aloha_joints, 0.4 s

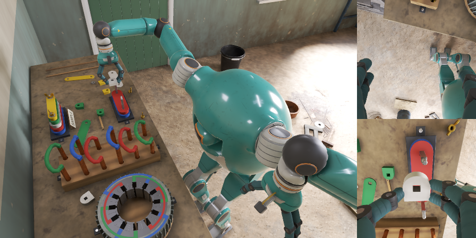R joints 131 133 -93 112 -69 98 17, 321 -507 160, 3 14 -99, -99 16 0, 34, tips 0 -26 145, 12 26 146, -12 25 147. L joints 128 121 -56 130 -47 113 -41, 269 357 271, 0 0 -100, 0 -100 0, 126, tips 0 75 145, 12 -74 147, -12 -74 147. Torso joints 371. Base. Camera 611 445 846, -42 -58 -70, -83 56 3
[2.226, 2.110, -0.973, 2.272, -0.823, 1.980, -0.711, 1.00, 0.000, 0.075, 0.145, 0.012, -0.074, 0.147, -0.012, -0.074, 0.147, 2.284, 2.324, -1.624, 1.949, -1.198, 1.702, 0.295, 0.27, 0.000, -0.026, 0.145, 0.012, 0.026, 0.146, -0.012, 0.025, 0.147, 0.371, 0.000, 0.000, 0.000]

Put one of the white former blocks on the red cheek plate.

[2.226, 2.110, -0.973, 2.273, -0.823, 1.980, -0.710, 1.00, 0.000, 0.075, 0.145, 0.012, -0.074, 0.147, -0.012, -0.074, 0.147, 2.277, 2.338, -1.623, 1.939, -1.201, 1.707, 0.269, 0.15, 0.000, -0.010, 0.140, 0.012, 0.014, 0.143, -0.012, 0.011, 0.143, 0.371, 0.000, 0.000, 0.000]
